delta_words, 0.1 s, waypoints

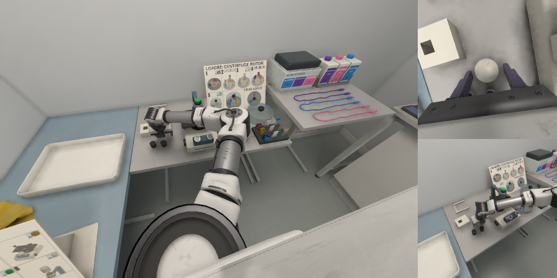R -254 631 553, -8 93 35, 98 1 20, 68. Base. Head -17 50. Camera 1451, 0 77 64, 100 0 0

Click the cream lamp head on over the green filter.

R left 1 down 4 away 2 tipaway 0 B501500500 E501500
